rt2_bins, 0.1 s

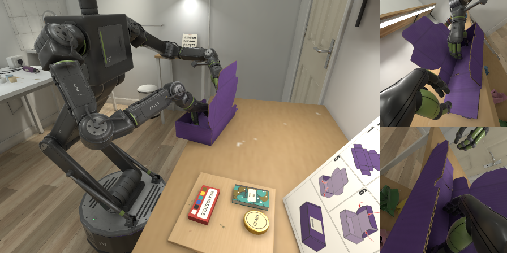R 493 -37 796, 40 -15 -90, 43 90 5, 81, tips 11 -3 124, 18 93 126, 4 94 125, -13 94 122, -28 96 107. L 497 238 855, 27 -27 -93, -34 87 -35, 15, tips 15 -32 125, 24 -62 126, 6 -62 125, -10 -40 66, -21 -39 60. Base. Camera 636 -812 1241, -24 84 -48, 97 26 -1

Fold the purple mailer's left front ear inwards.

0 128 128 128 128 128 128 45 128 128 128 128 128 128 128 128 128 128 128 128 128 128 128 144 122 126 136 126 125 235 128 127 128 128 130 128 128 130 128 128 128 128 128 128 128 128 128 128
